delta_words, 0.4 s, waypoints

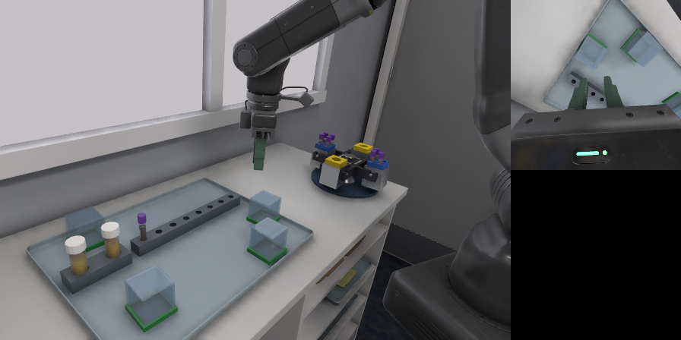R 30 283 660, 1 100 0, 6 0 -100, 25. Base. Camera 1264, 3 42 91, 100 -8 0

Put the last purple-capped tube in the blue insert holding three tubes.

R left 128 down 16 near 76 tipaway 0 B500500500
